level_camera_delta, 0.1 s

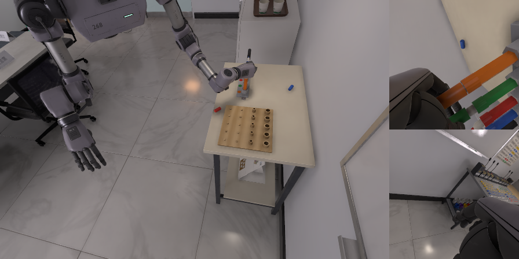R -422 607 419, 0 100 0, 52 0 -86, 96, tips 15 -12 123, 26 105 124, 5 106 125, -16 106 122, -40 102 103. L 224 698 997, 21 20 96, -97 -10 23, 13, tips 14 -33 124, 22 -62 125, 5 -61 125, -12 -43 56, -28 -40 50. Base. Camera 849, -8 77 63, 100 10 0

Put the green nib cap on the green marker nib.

R500500500 L500511500500500500487t501487496i499506498m500508497r500500500l500500500 B500500500
